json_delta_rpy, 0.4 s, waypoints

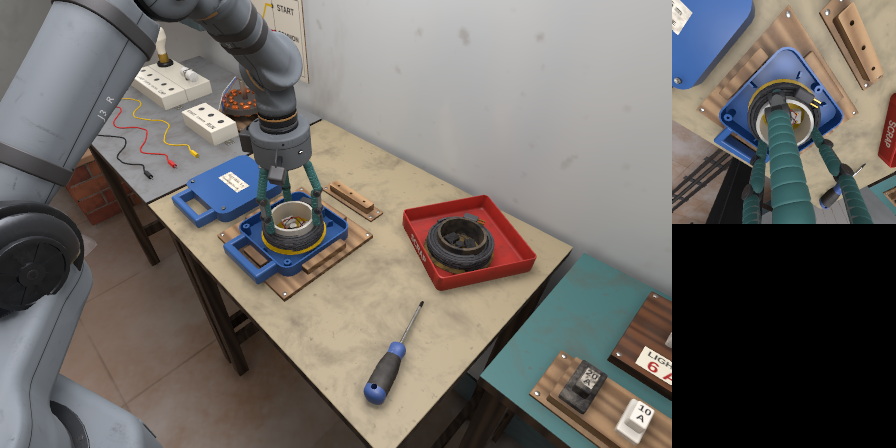R 602 64 64, -1 0 -100, 93 -37 -1, 86. Base. Camera 106 -282 594, 65 33 -68, 42 -91 -4

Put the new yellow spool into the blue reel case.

{"arm": {"position": {"x": -0.1, "y": -1.1, "z": -6.2}, "rotation": {"roll": 0.0, "pitch": -0.1, "yaw": 0.0}, "grip": 0.60}}
